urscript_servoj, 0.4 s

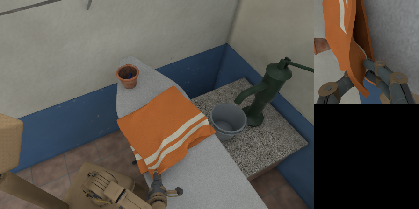R joints 102 20 83 -10 143 -3, 165 -237 928, 76 33 -56, -48 -30 -83, 0, tips 0 -10 124, 10 2 123, -10 4 123. Torso joints 227. Camera -82 -350 1791, 54 21 -82, 33 -94 -3
servoj([1.7812, 0.3469, 1.4451, -0.1722, 2.4892, -0.0535])
rq_move(255)
set_thumb([0.000, -0.010, 0.124])
set_index([0.010, 0.002, 0.123])
set_middle([-0.010, 0.004, 0.123])
set_torso([0.227])

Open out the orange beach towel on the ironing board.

servoj([1.7965, 0.4239, 1.3544, -0.2609, 2.5567, -0.0841])
set_thumb([0.000, 0.016, 0.109])
set_index([0.010, -0.016, 0.112])
set_middle([-0.010, -0.014, 0.113])
